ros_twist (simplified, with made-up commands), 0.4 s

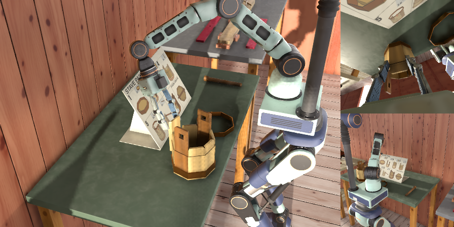R 386 390 984, -45 15 -88, -30 -95 -1, 57. Base. Camera -81 1519 1856, 31 -76 -57, -93 -36 -3

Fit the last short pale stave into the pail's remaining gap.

twist: {linear: {x: -0.021, y: 0.008, z: -0.023}, angular: {x: 0.00, y: 0.00, z: 0.00}}
gripper: {position: 0.048}
cmd_vel: {linear: {x: 0.000, y: 0.000}, angular: {z: 0.000}}
